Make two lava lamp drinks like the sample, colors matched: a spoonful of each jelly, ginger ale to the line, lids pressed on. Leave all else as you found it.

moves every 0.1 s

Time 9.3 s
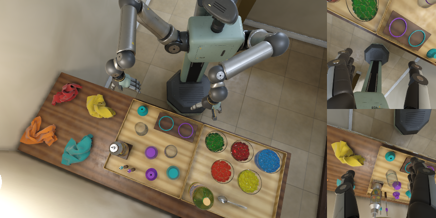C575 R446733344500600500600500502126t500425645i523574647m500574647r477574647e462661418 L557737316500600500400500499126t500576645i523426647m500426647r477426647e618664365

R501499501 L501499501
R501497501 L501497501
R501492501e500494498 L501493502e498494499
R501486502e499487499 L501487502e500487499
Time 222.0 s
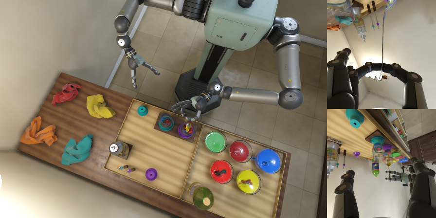C575 R474737359546561435582500557126t500424645i523574647m500574647r477574647e462705478 L525729300427508432564471428000t500508627i523423645m500496629r477422645e646696315

hold
hold
hold
hold
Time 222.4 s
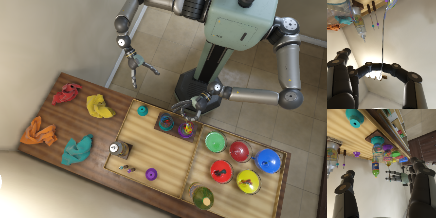C575 R474737359546561435582500557126t500424645i523574647m500574647r477574647e462705478 L525729300427508432564471428000t500508627i523423645m500496629r477422645e646696315

hold
hold
L507492497505500505500
L513485491510500511500
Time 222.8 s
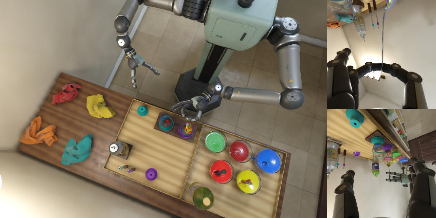C575 R473737359546561435582500557126t500424645i523574647m500574647r477574647e462705478 L526728300427508432564475428000t500508627i523423645m500496629r477422645e648696315

L522477483518500520500
L529473476525499527500e548513506
L534479471529498532500e546516509
L536487469532498535500e544518512
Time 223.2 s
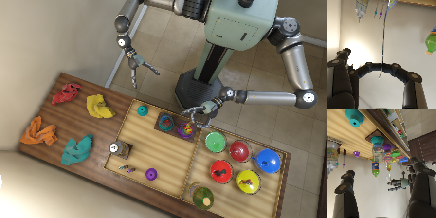C575 R474737359546561435582500557126t500424645i523574647m500574647r477574647e462705478 L539718288426504433564534431000t500508627i523423645m500496629r477422645e667702317

L535500469534498537500e538521514
L534508471534498537500e530521514
L532520473536497537500e525524515
L529530475536497536500e518525514
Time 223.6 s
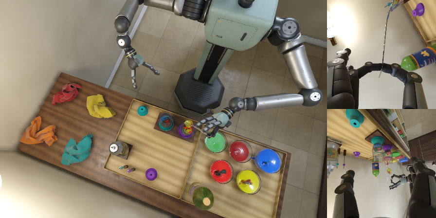C575 R474737359546561435582500557126t500424645i523574647m500574647r477574647e462705478 L552724274427501432532589468000t500508627i523423645m500496629r477422645e682711323

L524540480537497535500e513527514
L520545484536498534500e508527513
L518546487534497531500e504526512
L521541488528496526500e505521512
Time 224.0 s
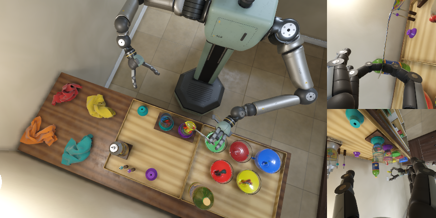C575 R474737359546561435582500557126t500424645i523574647m500574647r477574647e462705478 L560743267429504430487597519000t500508627i523423645m500496629r477422645e686723328

L532529481518494517500e511511511
L544517473509492508500e517501510
L552511467504491503500e519495509
L554509466501490500500e518493509
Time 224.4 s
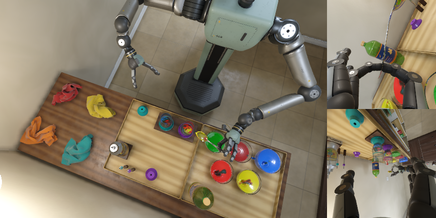C575 R474737359546561435582500557126t500424645i523574647m500574647r477574647e462706478 L579752254437506423473592529000t500508627i523423645m500496629r477422645e693724333

L554508466501490499500e516494508
L554509465501490500500e514493507
L554509465501491500500
L554508465501491500500
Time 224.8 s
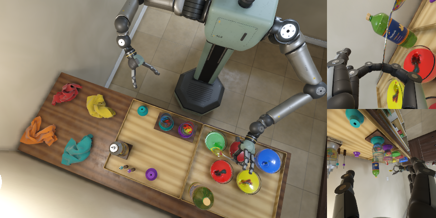C575 R474737359546561435582500557126t500424645i523574647m500574647r477574647e462705478 L602756237448508415470592527000t500508627i523423645m500496629r477422645e700722336

L555509466502490500500
L554508466501490500500
L554508465501490499500e500497499
L553509465502491499500e498497497
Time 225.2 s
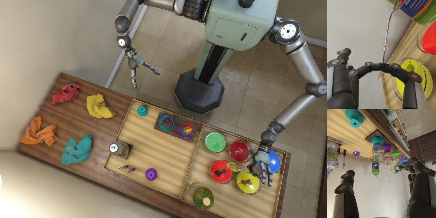C575 R474737359546561435582500557126t500424645i523574647m500574647r477574647e462705478 L625760221461510409467591524000t500508627i523423645m500496629r477422645e702721337

L553507465501491500500t500481486m500531470e496500497
L551508468502491499500e494501495
L544509474507492495500
L535509482513494490500
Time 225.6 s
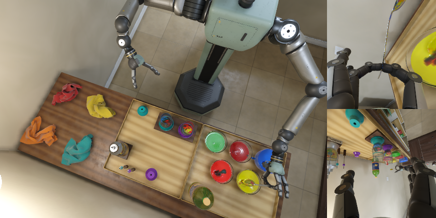C575 R474737359546561435582500557126t500424645i523574647m500574647r477574647e462706478 L645765207472519406469591527000t500508627i523423645m500496629r477422645e701720336

L524509491520496484500
L516509497524497481500
L509507501521499484500
L505505502515500490500
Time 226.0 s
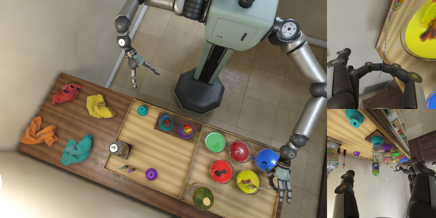C575 R474737359546561435582500557126t500424645i523574647m500574647r477574647e462706478 L652769206484550415490585552000t500508627i523423645m500496629r477422645e700712332

L503502501508499495500
L501500501
hold
hold
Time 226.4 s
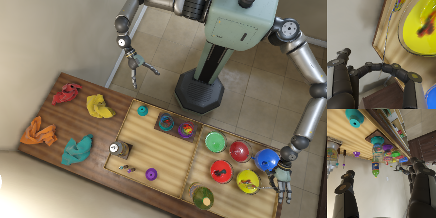C575 R474737359546561435582500557126t500424645i523574647m500574647r477574647e462706478 L652770206486554417492583556000t500508627i523423645m500496629r477422645e698710331

hold
hold
L500498501
hold
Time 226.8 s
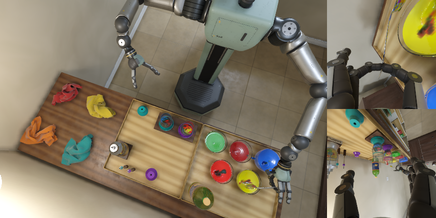C575 R474737359546561435582500557126t500424645i523574647m500574647r477574647e462706478 L652770206486554417492583556000t500508627i523423645m500496629r477422645e698710331

L500498501
hold
hold
L502496501497502495500
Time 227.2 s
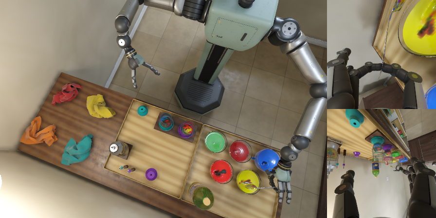C575 R474737359546561435582500557126t500424645i523574647m500574647r477574647e462706478 L652769206486554417493583555000t500508627i523423645m500496629r477422645e698710331

L504492500494503489500e501495500
L505487500489504483500e503495501
L504484500485506477500e503497501
L503485503483507473500
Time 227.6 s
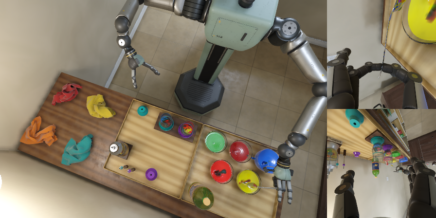C575 R474737359546561435582500557126t500424645i523574647m500574647r477574647e462705478 L654764205493541409521590539000t500508627i523423645m500496629r477422645e700708332

L501484504483507472500
L498488506484506473500
L495493507485506475500
L494504507488504480500
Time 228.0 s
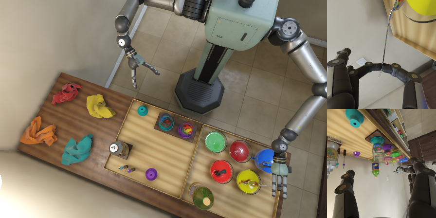C575 R474737359546561435582500557126t500424645i523574647m500574647r477574647e462705478 L653760207496520402557581515000t500508627i523423645m500496629r477422645e701709332

L496513505492502485500e487509493
L497520504496501490500e485510491
L497522502498501494500
L496521501499500499500
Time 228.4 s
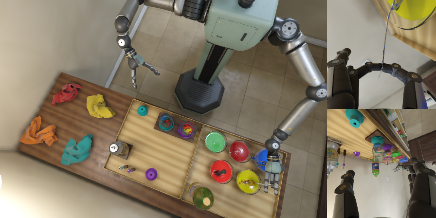C575 R474737359546561435582500557126t500424645i523574647m500574647r477574647e462705478 L651769208497515401567573509000t500508627i523423645m500496629r477422645e695713330

L496517500500500504500
L495514498502500509500
L496512497503500511500
L495509498502500511500
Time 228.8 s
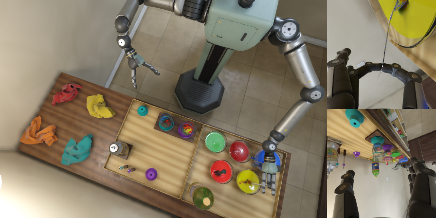C575 R474737359546561435582500557126t500424645i523574647m500574647r477574647e462706478 L649775207495517402558581511000t500508627i523423645m500496629r477422645e692718329

L495508499502500510500
L495507498502500509500
L494506498502500508500
L495505499502500508500
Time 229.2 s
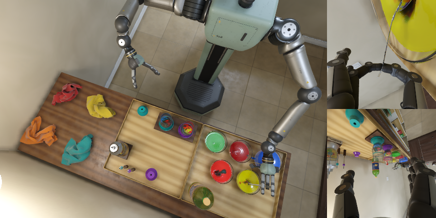C575 R474737359546561435582500557126t500424645i523574647m500574647r477574647e462706478 L647778206493519402547587514000t500508627i523423645m500496629r477422645e690721329

L495506500502500509500
L495506500502500509500
L495505500502501509500
L496503500502501509500
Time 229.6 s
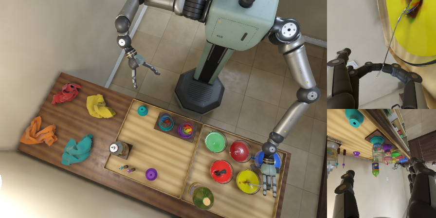C575 R474737359546561435582500557126t500424645i523574647m500574647r477574647e462705478 L647779205491521403535592517000t500508627i523423645m500496629r477422645e689722330

L497503501502501509500e499500499
L499501501502500510500
L501500501502500511500
L503498501502500512500
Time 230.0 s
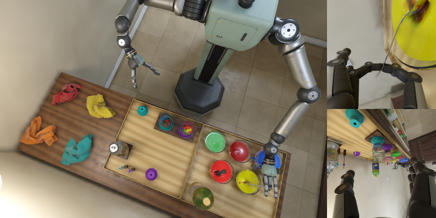C575 R474737359546561435582500557126t500424645i523574647m500574647r477574647e462706478 L647780204487523404521596520000t500508627i523423645m500496629r477422645e690722330

L507497501502500513500
L509495501501501515500
L511493500499501517500
L512490500498501519500
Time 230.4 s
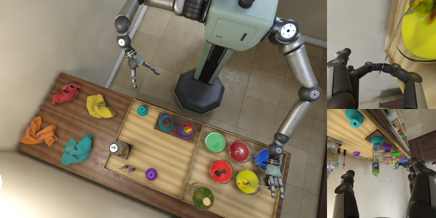C575 R474737359546561435582500557126t500424645i523574647m500574647r477574647e462706479 L650778204481520404499598521000t500508627i523423645m500496629r477422645e693723332

L511488501496502521500
L511484501493502523500
L510483502492501522500
L507485501493500517500
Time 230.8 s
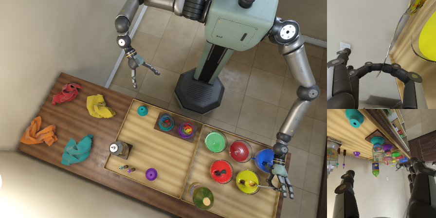C575 R474737359546561435582500557126t500424645i523574647m500574647r477574647e462706478 L655771204475505403468594513000t500508627i523423645m500496629r477422645e694727335

L504489501494500512500e492507499
L502494501e493503498
hold
hold
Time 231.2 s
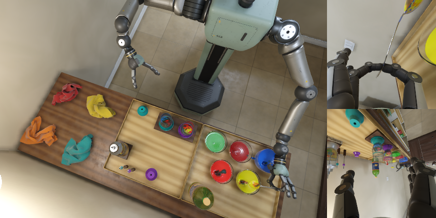C575 R474737359546561435582500557126t500424645i523574647m500574647r477574647e462705478 L656769204475499403462592510000t500508627i523423645m500496629r477422645e693729335

hold
hold
hold
L490496506500502501500
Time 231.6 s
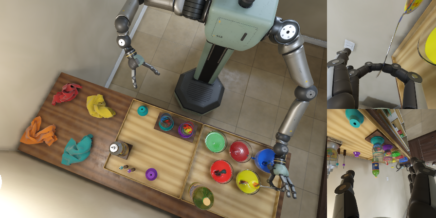C575 R474737359546561435582500557126t500424645i523574647m500574647r477574647e462705478 L655769204474499403462592510000t500508627i523423645m500496629r477422645e693729335

L477494513500504501500
L462491521500506500500
L450489527501508500500e509491501
L442487531501509500500e507491500
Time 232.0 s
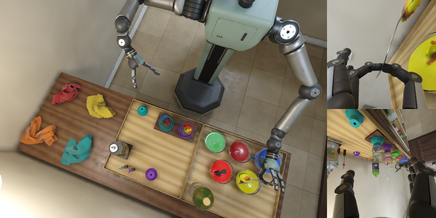C575 R474737359546561435582500557126t500424645i523574647m500574647r477574647e462705478 L637765214465500406463592514000t500508627i523423645m500496629r477422645e697726336

L442487531501509500500e503494499
L441488531501509500500e499496497
L443487530500509500500e496497496
L442488531500510500500e493499495
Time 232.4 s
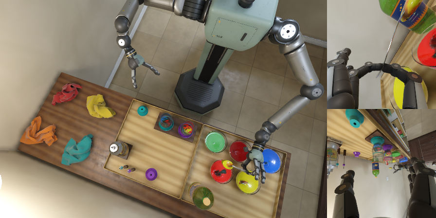C575 R474737359546561435582500557126t500424645i523574647m500574647r477574647e462705478 L612760228453501412466592519000t500508627i523423645m500496629r477422645e697724335

L441487531501510500500e490501493
L441487531501510500500e488501492
L443487530500509500500e485502491
L442488531501509500500e482502490
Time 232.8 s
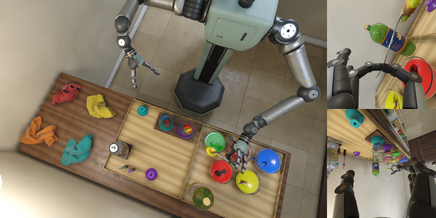C575 R474737359546561435582500557126t500424645i523574647m500574647r477574647e462705478 L586755242441502419469592525000t500508627i523423645m500496629r477422645e692724332

L441487531501510500500e480503489
L442487531501510500500e477504489
L443488530501509500500e475503489
L443486530501509500500e471502488
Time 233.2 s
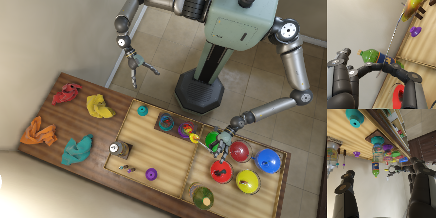C575 R474737359546561435582500557126t500424645i523574647m500574647r477574647e462705478 L560750255431504428474592530000t500508627i523423645m500496629r477422645e683726328

L443488530500510500500e469502488
L442488531500510500500e466503489
L443487530501509500500e465501490
L446486529500509499500e464498490
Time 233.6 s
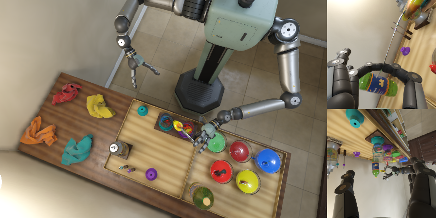C575 R474737359546561435582500557126t500424645i523574647m500574647r477574647e462705478 L538746267422504437478592533000t500508627i523423645m500496629r477422645e669727324

L449484527496509497500e465495491
L463478520485506490500e473487490
L479472513474504483500e482478489
L487469513465503477500e487470488
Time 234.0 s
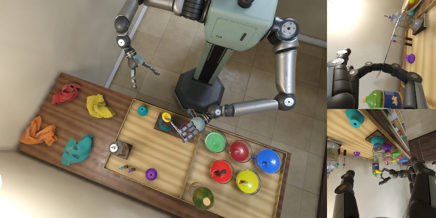C575 R473737359546561435582500557126t500424645i523574647m500574647r477574647e462706478 L520736277417503444498600508000t500508627i523423645m500496629r477422645e657721320

L489468516460502474500e488466489
L486471523458503473500e484465490
L481476528459503473500e478465492
L476484533460503473500e473466495
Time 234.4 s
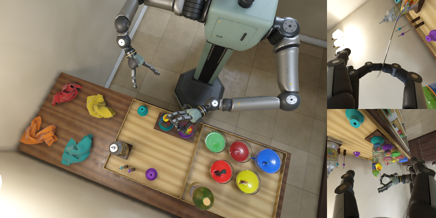C575 R474737359546561435582500557126t500424645i523574647m500574647r477574647e462705478 L512724288416501446534578448000t500508627i523423645m500496629r477422645e650706316

L473490537460504472500e467466497
L474496538461503472500e462466499
L475500538462502472500e459466503
L475506537463501472500e455470508
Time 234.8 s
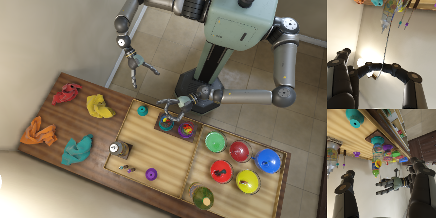C575 R474737359546561435582500557126t500424645i523574647m500574647r477574647e462705478 L501724305414505449551518416000t500508627i523423645m500496629r477422645e635691316

L477511534465501474500e454474512
L483511526473500480500
L490513517482500487500
L497532509491500493500
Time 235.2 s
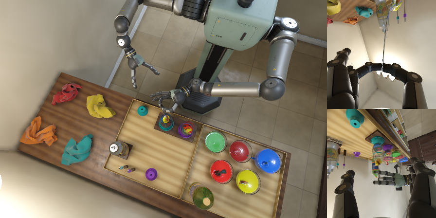C575 R473737359546561435582500557126t500424645i523574647m500574647r477574647e462705478 L494731315416507447550473418000t500508627i523423645m500496629r477422645e619683321

L503537504497500499500e477511509
L510468506496503507500e499476505
L514405508493504512500e522446499
L506473503498501503500e506487499
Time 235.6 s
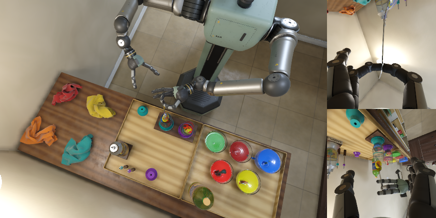C575 R474737359546561435582500557126t500424645i523574647m500574647r477574647e462705478 L497715316414495449550472418000t500508627i523423645m500496629r477423645e618673323

L495571498505497492500e481544501
L497520500502500498500e494512500
L507429504496503508500e519461500
L505478502499500502500e506490499
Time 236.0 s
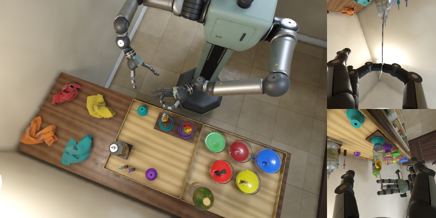C575 R473738359546561435582499557126t500424645i523574647m500574647r477574647e462705478 L496716316414496449550473418000t500508627i523423645m500496629r477423645e618673323

L495576498505497491500e480547501
L491560496505497491500e488542498
L494488497e511506495
L500467499e515492495
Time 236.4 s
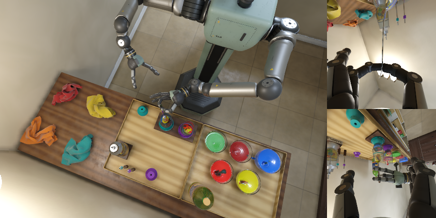C575 R473738359546561435582500557126t500424645i523574647m500574647r477574647e462705478 L493730314416507446550472418000t500508627i523423645m500496629r477422645e616683322

L504485502
hold
L501499501
hold
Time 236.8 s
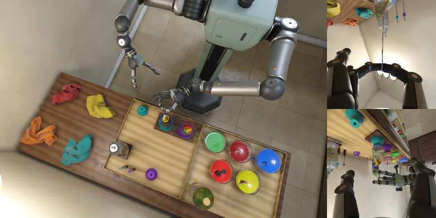C575 R474737359546561435582500557126t500424645i523574647m500574647r477574647e462706478 L494729315416507446550472418000t500508627i523423645m500496629r477422645e618682321

hold
L503526501
L505537502499500500500
L511469506495502506500e500477504
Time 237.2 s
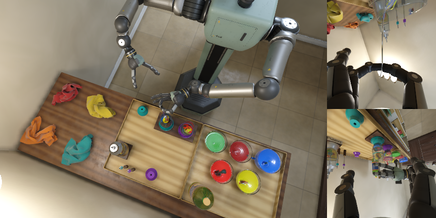C575 R474737359546561435582500557126t500424645i523574647m500574647r477574647e462706478 L494737315416506447550471418000t500508627i523423645m500496629r477422645e614685323

L515405508493504511500e522445501
L506475503499501503500e505486500
L495570497505497493500e480544501
L497522499501500498500e491515502
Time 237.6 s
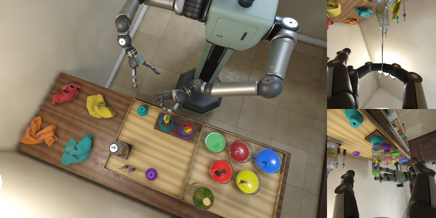C575 R474737360545561435582500557126t500424645i523574647m500574647r477574647e462706479 L496735316415505447550472418000t500508627i523423645m500496629r477422645e615681323

L507427505495503508500e519460500
L505479503498500501500e505490500
L497571499504497492500e480544501
L500519500501500499500e492512501
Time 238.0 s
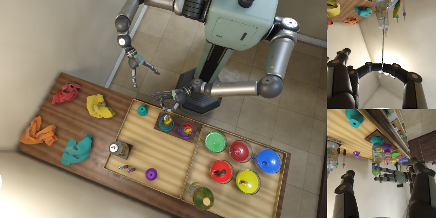C575 R474737360545561435582500557126t500424645i523574647m500574647r477574647e462706479 L495735316415505447550471418000t500508627i523423645m500496629r477422645e615681323

L508429505496503508500e519462500
L504478502499501501500e507490500
L494577497505497491500e480547500
L490562496505497491500
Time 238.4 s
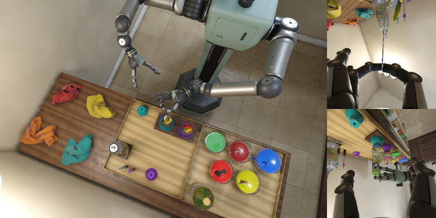C575 R474737360545561435582500557126t500424645i523574647m500574647r477574647e462706478 L495738315416507447549471418000t500508627i523423645m500496629r477422645e615682323

L494488497
L501467499
L505486502
hold
